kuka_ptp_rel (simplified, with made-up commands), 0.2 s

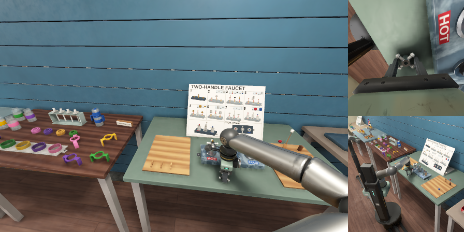R joints -51 -59 -86 122 -65 81 -39, 195 -371 20, -8 -4 -100, 52 -86 0, 43. Torso joints 377. Base. Camera 4 94 595, 68 -54 -49, -62 -79 0

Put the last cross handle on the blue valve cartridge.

PTP_REL {A1 -0.03, A2 0.00, A3 -0.05, A4 -0.02, A5 -0.02, A6 -0.01, A7 0.00}
GRIP(3.3)
